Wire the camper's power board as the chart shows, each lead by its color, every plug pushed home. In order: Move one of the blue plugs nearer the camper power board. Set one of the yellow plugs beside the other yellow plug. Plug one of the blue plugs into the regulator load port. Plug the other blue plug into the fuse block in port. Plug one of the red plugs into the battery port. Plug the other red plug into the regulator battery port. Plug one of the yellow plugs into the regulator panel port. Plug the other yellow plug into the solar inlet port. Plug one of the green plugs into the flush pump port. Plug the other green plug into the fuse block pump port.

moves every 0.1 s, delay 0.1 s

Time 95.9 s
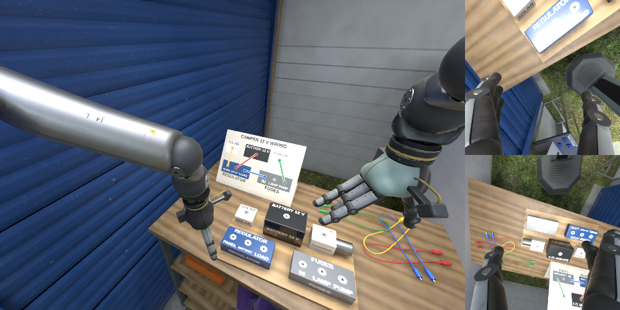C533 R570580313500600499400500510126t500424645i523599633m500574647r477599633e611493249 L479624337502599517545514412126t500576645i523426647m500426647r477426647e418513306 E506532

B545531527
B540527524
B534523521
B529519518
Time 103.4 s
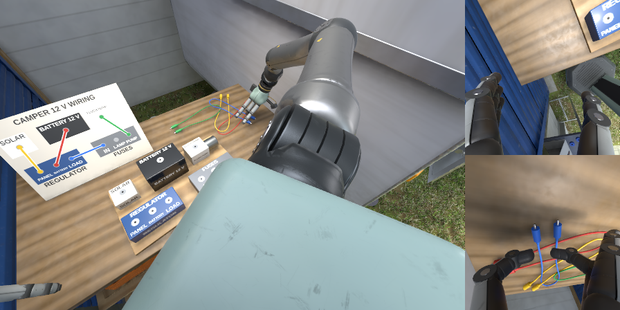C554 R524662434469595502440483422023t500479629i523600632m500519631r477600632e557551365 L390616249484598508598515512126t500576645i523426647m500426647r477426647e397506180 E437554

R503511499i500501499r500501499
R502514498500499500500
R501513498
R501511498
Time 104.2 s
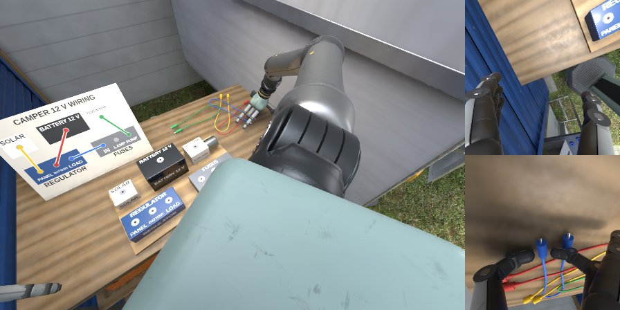C554 R524671434469595502441483421022t500480628i523603629m500519631r477603629e555561366 L390617249484598508598515512126t500576645i523426647m500426647r477426647e397506180 E437554

hold
Rt500500502m500498500
Rt500503502m500495500
hold
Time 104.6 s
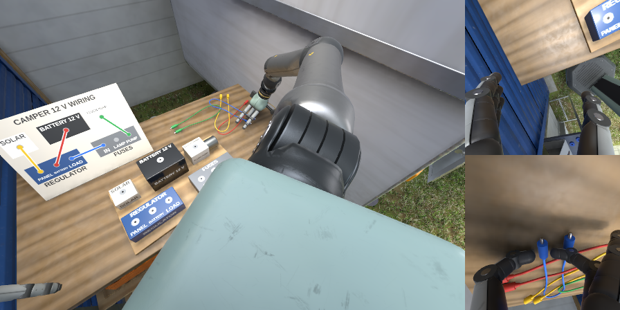C554 R525671435470595503441483421019t500481627i523603629m500518631r477603629e555561366 L390617249484598508598515512126t500576645i523426647m500426647r477426647e397506180 E437554

Rt500503502m500495500
R499501496t500503501m500495500
Rm500495500
Rt500500501m500495500
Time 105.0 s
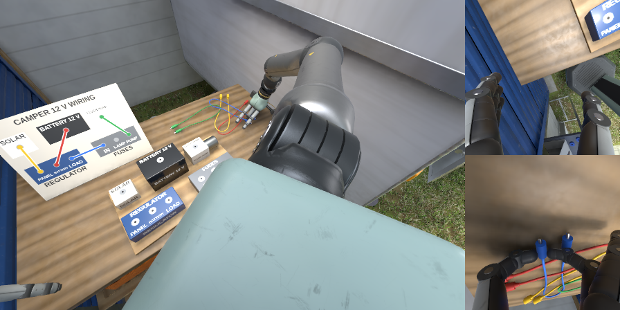C554 R524671434469595502441483421012t500484628i523603629m500513631r477603629e555561366 L390617249484598508598515512126t500576645i523426647m500426647r477426647e397506180 E437554

Rt500501499i500499501m500496498r500499501
Rt500507496i500495504m500488492r500495504
Rt500512492i500494505m500481486r500494505
Rt500513491i500494505m500480486r500494505
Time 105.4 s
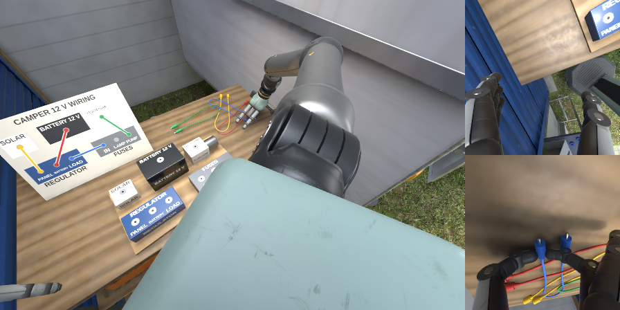C554 R524671434469595502441482421009t500484628i523599632m500511629r477599632e555561366 L390617249484598508598515512126t500576645i523426647m500426647r477426647e397506180 E437554

Rt500514492i500494505m500479487r500494505
Ri500494505r500494505
Ri500493505r500493505
R501501498i500493505m500479486r500493505
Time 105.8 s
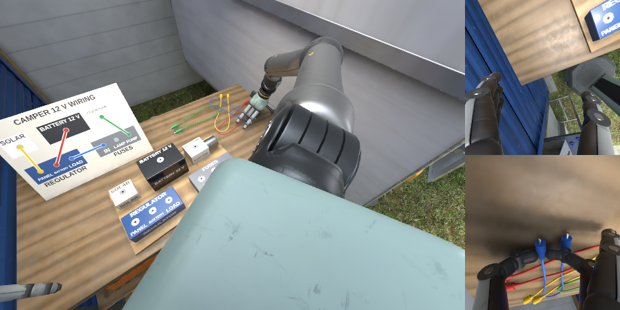C554 R524671434469595502441482421008t500485628i523594637m500511630r477594637e555561366 L390617249484598508598515512126t500576645i523426647m500426647r477426647e397506180 E437554

hold
Ri500508493r500508493
Ri500508494r500508494
Ri500508494r500508494
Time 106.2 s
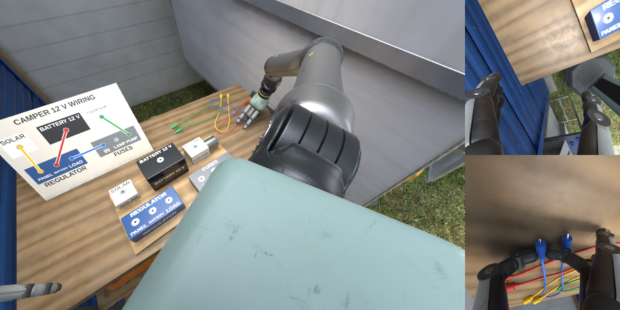C554 R524671434469595502441482421008t500485628i523594636m500511630r477594636e555561366 L390617249484598508598515512126t500576645i523426647m500426647r477426647e397506180 E437554

Ri500510492r500510492
hold
hold
hold
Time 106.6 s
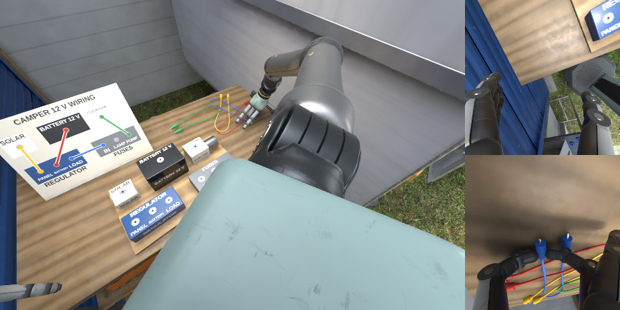C554 R524671434469595502441482421008t500485628i523602629m500511630r477602629e555561366 L390617249484598508598515512126t500576645i523426647m500426647r477426647e397506180 E437554

hold
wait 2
R500494498
R499485499501500499500
R495474505505500499500
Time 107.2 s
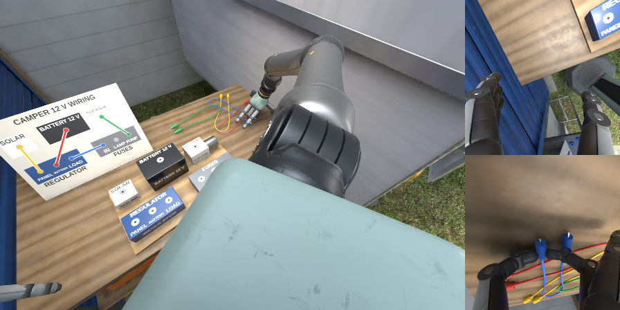C554 R524669434470595502441483421008t500485628i523603628m500511630r477603628e555558366 L390616249484598507598515512126t500576645i523426647m500426647r477426647e397506180 E437554

R490466510508501499500
R484464517511502498500
R478466523513503497500
R476466526514503497500
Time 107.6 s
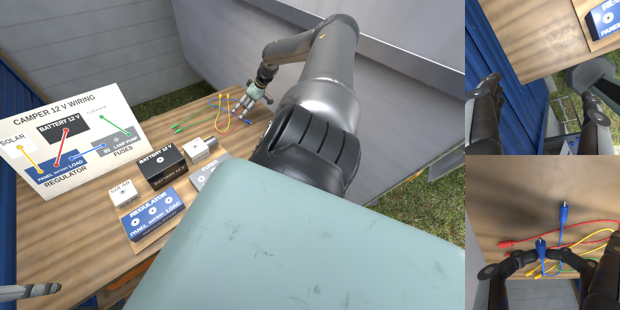C554 R517654443473595518439497421008t500485628i523603628m500511630r477603628e558548366 L390616249484598508598515512126t500576645i523426647m500426647r477426647e397506180 E437554

R477468526514502498500
R477466526514501498500
R478466525513500498500
R479465524512497497500
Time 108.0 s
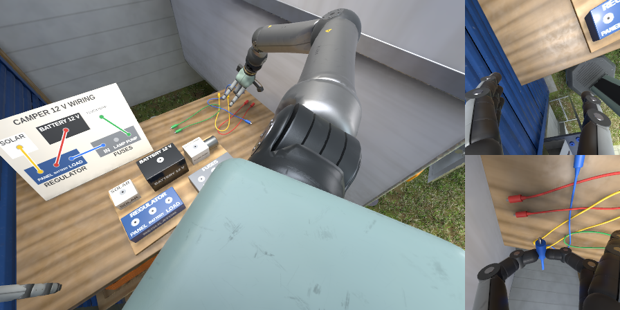C554 R506640455476590537438515423008t500485628i523603628m500511630r477603628e557548366 L390616249484598508598515512126t500576645i523426647m500426647r477426647e397506180 E437554

R479465522511495497500
R480464522510494497500
R482464519509492497500
R482462515508490497500
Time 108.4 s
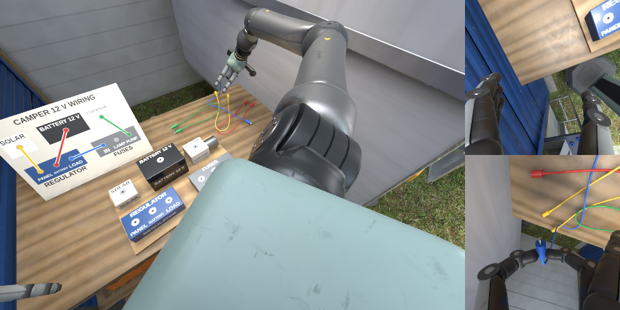C554 R497625465476585548446529421008t500485628i523603628m500511630r477603628e553555367 L390617249484598508598515512126t500576645i523426647m500426647r477426647e397506180 E437554

R483460510508489497500
R484456503509488496500
R487454497510489495500
R490450492511489495500
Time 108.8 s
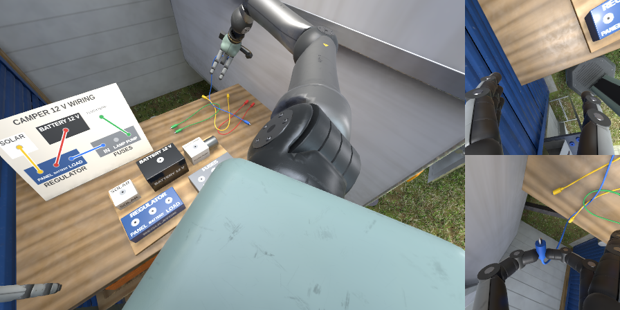C554 R490607468472580554463543418008t500485628i523603628m500511630r477603628e551555368 L390617249484598508598515512126t500576645i523426647m500426647r477426647e398506180 E437554

R494451487511490494500
R500452485511491493500
R505453483512492492500
R509453482512492492500e521471487
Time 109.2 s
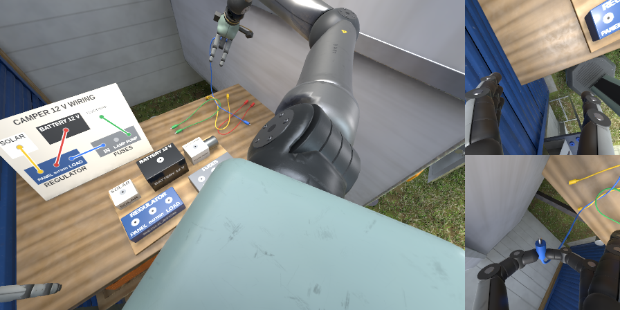C554 R489589464472574561477557421008t500485628i523603628m500511630r477603628e557547366 L390616249484598508598515512126t500576645i523426647m500426647r477426647e398506180 E437554

R511453482512493491500e519476486
R513454483513494490500
R514455484512495490500
R516456486511495490500
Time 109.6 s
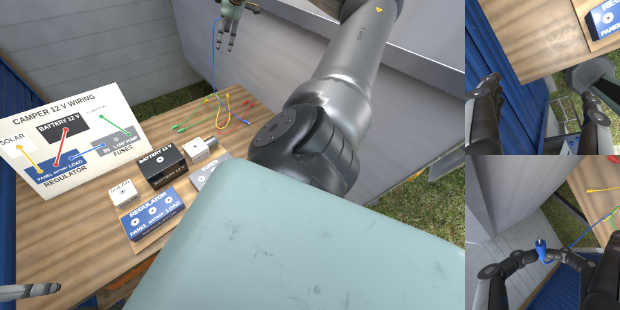C554 R494566457476564573497575434008t500485628i523603628m500511630r477603628e568531357 L390616249484598508598515512126t500576645i523426647m500426647r477426647e398505180 E437554

R517456487511495491500
R517455487512495490500
R517454487512496490500
R516454488511496490500
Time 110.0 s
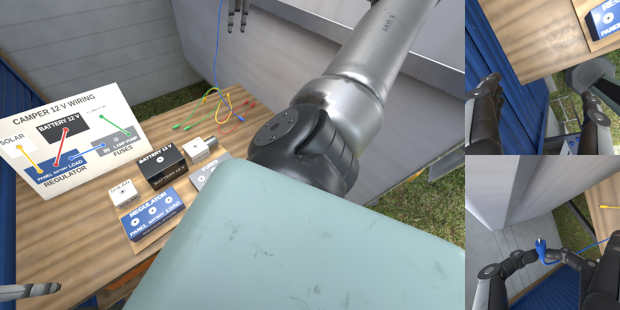C554 R500549453479555581512584446008t500485628i523603628m500511630r477603628e573524351 L390616249484598508598515512126t500576645i523426647m500426647r477426647e397505180 E437554

R514454489511497489500e506485487
R513454489511497489500
R511455490510497489500
R510459491509498490500
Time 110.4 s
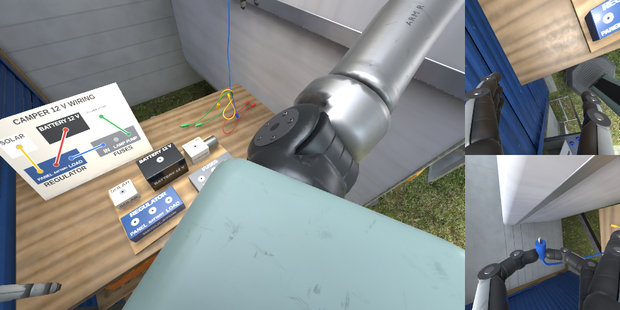C554 R507526449483543589530588464008t500485628i523603628m500511630r477603628e577514342 L390616249484598508598515512126t500576645i523426647m500426647r477426647e397505180 E437554

R508464491508499492500
R506471493507499494500
R506477494505499495500
R504483496504499496500
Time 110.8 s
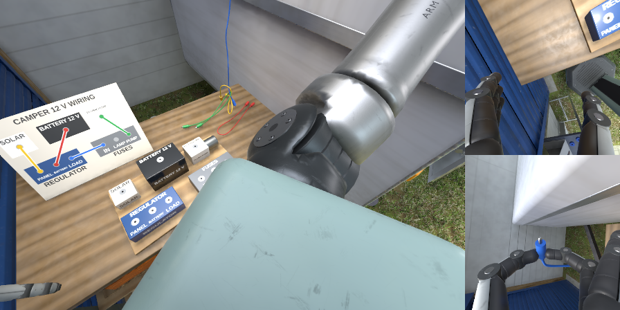C554 R509514447485536592540588473008t500485628i523603628m500511630r477603628e578510339 L390616249484598508598515512126t500576645i523426647m500426647r477426647e397505180 E437554

R503487496
R502492497502500499500
R502495497
R501497498
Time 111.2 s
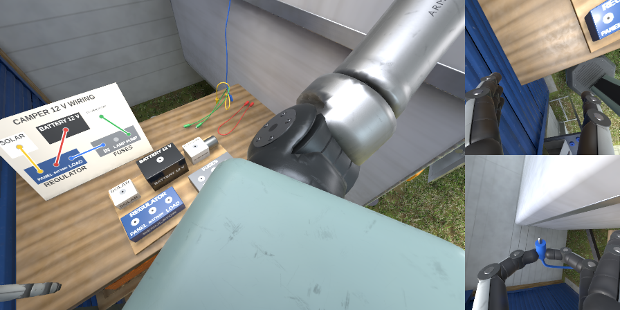C554 R510510446486533593543587476008t500485628i523603628m500511630r477603628e578508337 L390616249484598508598515512126t500576645i523426647m500426647r477426647e397505180 E437554

hold
hold
hold
hold
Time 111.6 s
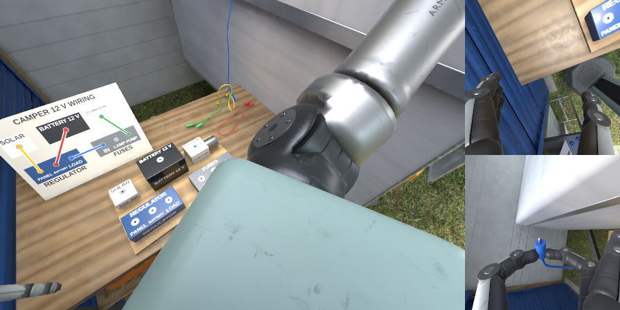C554 R510510446486533593543587476008t500485628i523603628m500511630r477603628e578508337 L390616249484598508598515512126t500576645i523426647m500426647r477426647e397505180 E437554

R501498497
R501497496
R501497496
hold
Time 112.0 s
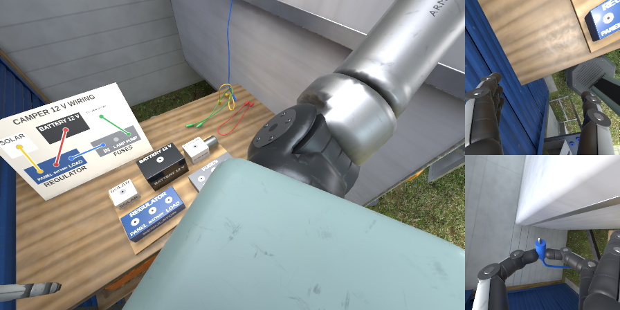C554 R511509446486533593543587476008t500485628i523603628m500511630r477603628e578508336 L390616249484598508598515512126t500576645i523426647m500426647r477426647e397505180 E437554

hold
hold
hold
hold
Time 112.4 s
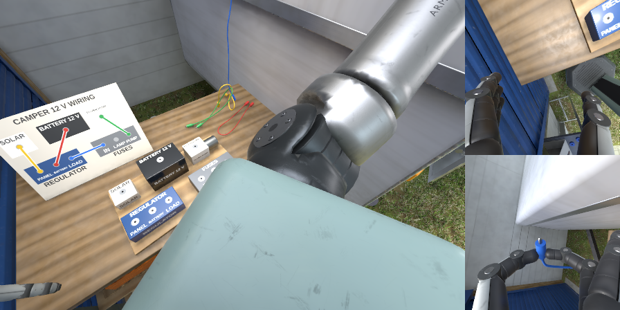C554 R511509446486533593543587476008t500485628i523603628m500511630r477603628e578508336 L390616249484598508598515512126t500576645i523426647m500426647r477426647e397505180 E437554

hold
hold
hold
hold
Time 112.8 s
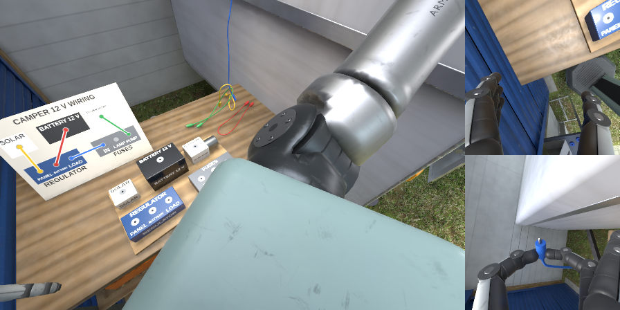C554 R511509446486533593543587476008t500485628i523603628m500511630r477603628e578508336 L390616249484598508598515512126t500576645i523426647m500426647r477426647e397505180 E437554

hold
hold
hold
hold
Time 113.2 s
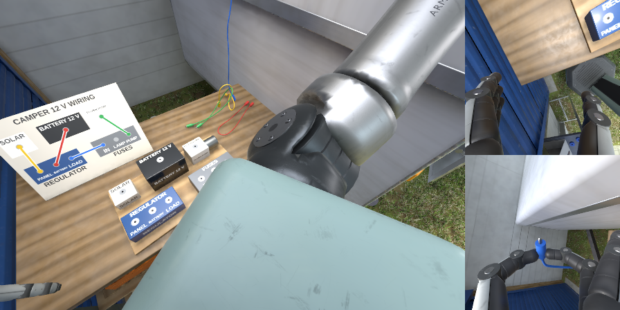C554 R511509446486533593543587476008t500485628i523603628m500511630r477603628e578508336 L390616249484598508598515512126t500576645i523426647m500426647r477426647e397505180 E437554

hold
hold
hold
R498499497
R495500495
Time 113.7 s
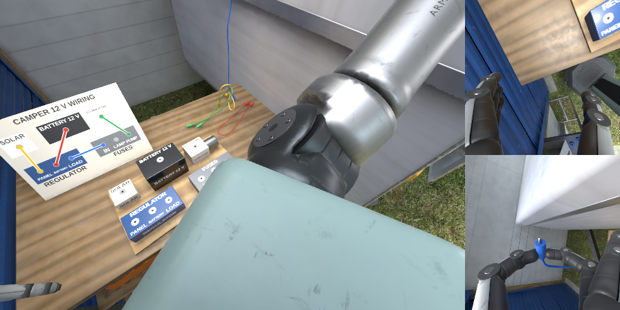C554 R511509446486533593543587476008t500485628i523603628m500511630r477603628e578508336 L390616249484598508598515512126t500576645i523426647m500426647r477426647e397505180 E437554

R491501494
R487502493
R483503492
R481504491
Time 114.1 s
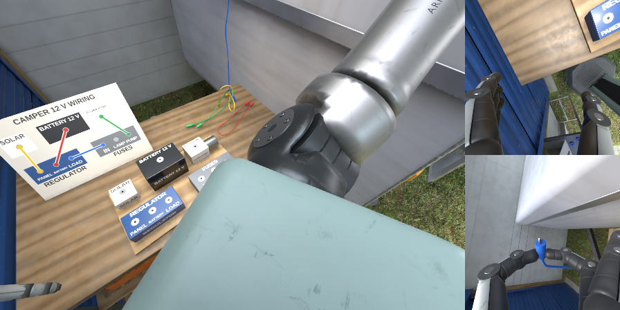C554 R506510444486533593543587476008t500485628i523603628m500511630r477603628e577507337 L390616249484598508598515512126t500576645i523426647m500426647r477426647e397505180 E437554

R479504490
R479504490
R480504491
R480504491
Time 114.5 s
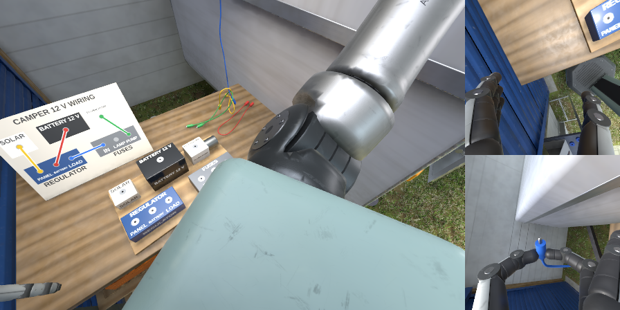C554 R498513441486533593543587476008t500485628i523603628m500511630r477603628e572504339 L390616249484598508598515512126t500576645i523426647m500426647r477426647e398505180 E437554

R483503491
R486503492
R490501494
R493500496
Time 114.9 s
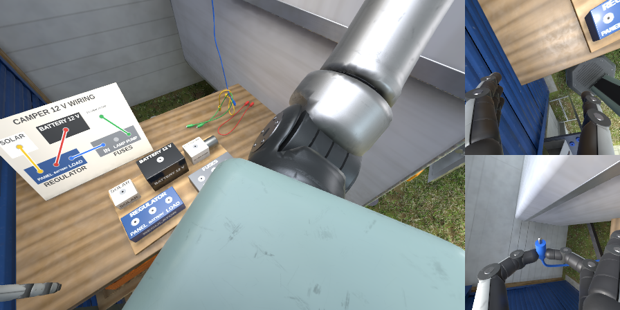C554 R490515438486533593543587476008t500485628i523603628m500511630r477603628e567501340 L390616249484598508598515512126t500576645i523426647m500426647r477426647e398505180 E437554

R497499497500499500500
hold
R501499498500500500500
hold
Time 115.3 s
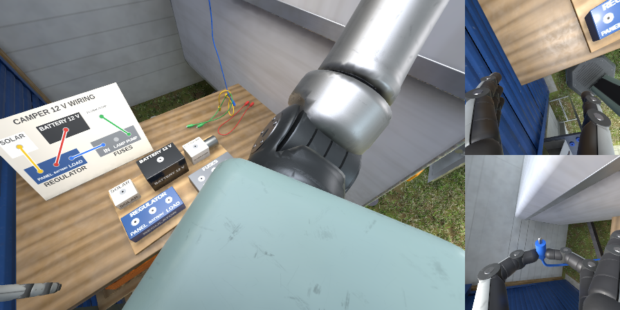C554 R488515437485533593543587476008t500485628i523603628m500511630r477603628e566500341 L390616249484598508598515512126t500576645i523426647m500426647r477426647e398505180 E437554

hold
hold
R500503498
R498508498499500500500
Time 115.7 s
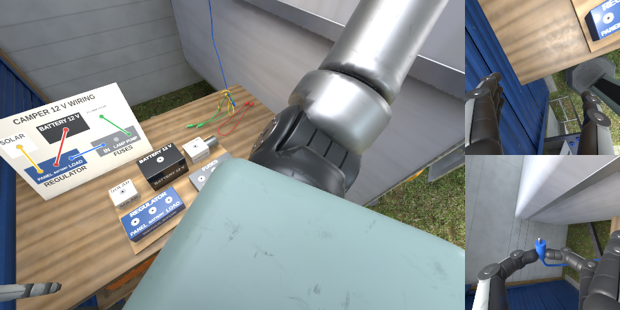C554 R488516437486533593543587476008t500485628i523603628m500511630r477603628e566500341 L390616249484598508598515512126t500576645i523426647m500426647r477426647e398505180 E437554

R495515498498500500500
R492521498497500499500
R490526498496500499500
R489527498496500500500
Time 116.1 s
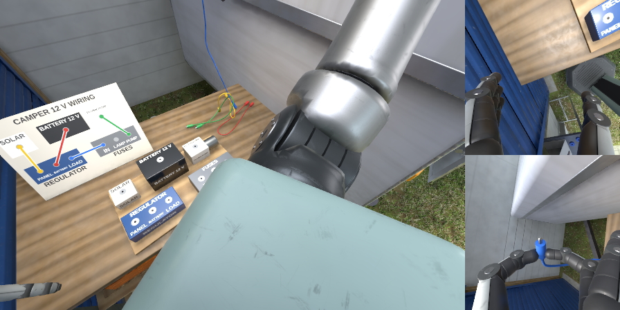C554 R484525437486537592544585472008t500485628i523603628m500511630r477603628e563501344 L390616249484598508598515512126t500576645i523426647m500426647r477426647e398505180 E437554

R488528497496500500500
R487527497496500500500
R486526498496500499500
R484525498497500499500
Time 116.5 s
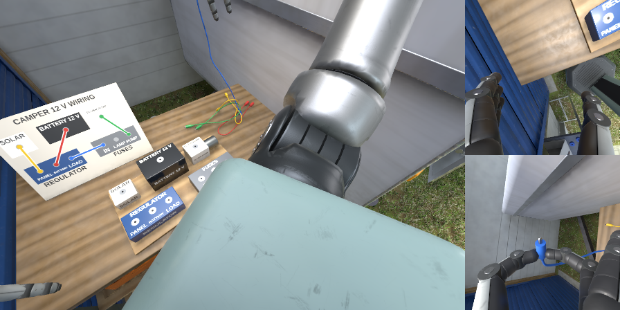C554 R479537437486542590544584467008t500485628i523603628m500511630r477603628e560502347 L390616249484598508598515512126t500576645i523426647m500426647r477426647e398505180 E437554

R483524498497500500500
R483523498497499500500
R486520498497499500500
R489516498497500500500
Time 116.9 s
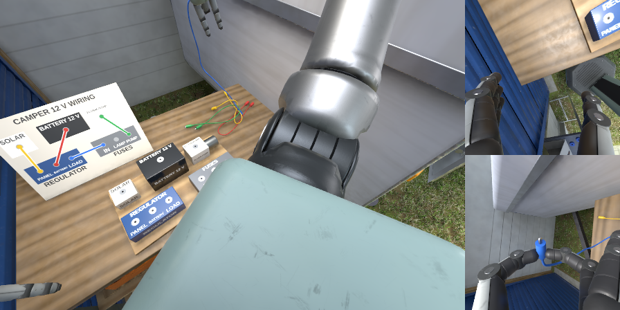C554 R472548437486547587545581464008t500485628i523603628m500511630r477603628e552502351 L390616249484598508598515512126t500576645i523426647m500426647r477426647e398505180 E437554

R491512498498500500500
R492509497
R495506497499500500500
R497504498
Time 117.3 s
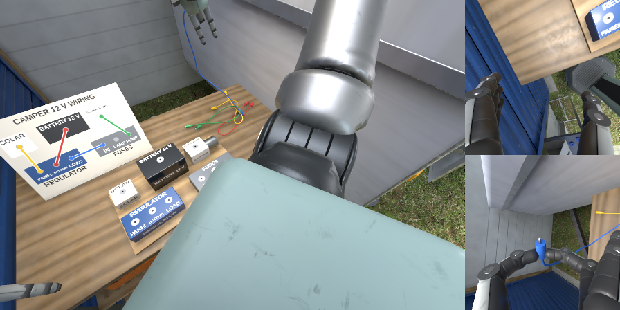C554 R467554436487549586545580461008t500485628i523603628m500511630r477603628e547503353 L390616249484598508598515512126t500576645i523426647m500426647r477426647e398505180 E437554

R498502498
hold
R500499498
hold
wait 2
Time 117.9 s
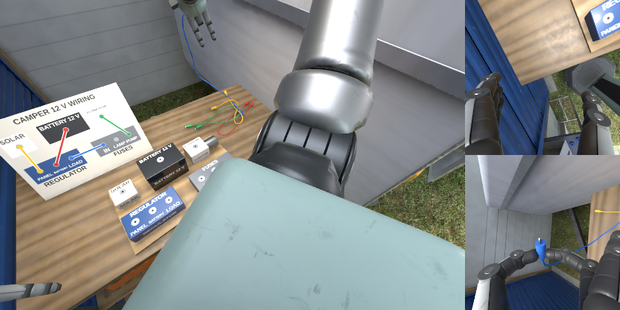C554 R466555436487550586545580461008t500485628i523603628m500511630r477603628e546503354 L390616249484598508598515512126t500576645i523426647m500426647r477426647e398505180 E437554

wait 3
R497501494499499500500
R491503489499497501500
R485506483498495501500
R481509478498494501500
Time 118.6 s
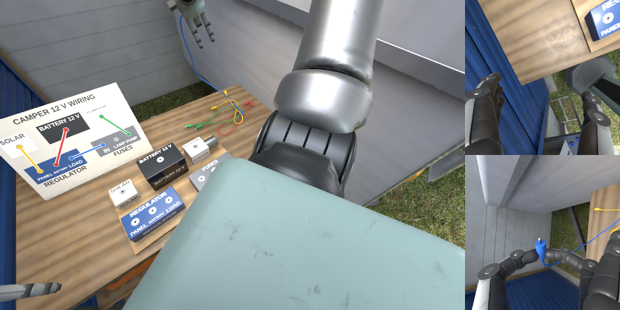C554 R463557433484551585546580461008t500485628i523603628m500511630r477603628e545503354 L390616249484598508598515512126t500576645i523426647m500426647r477426647e398505180 E437554

R477510475498493502500
R474511473497492503500
R475510472497492503500
R475509472498492503500
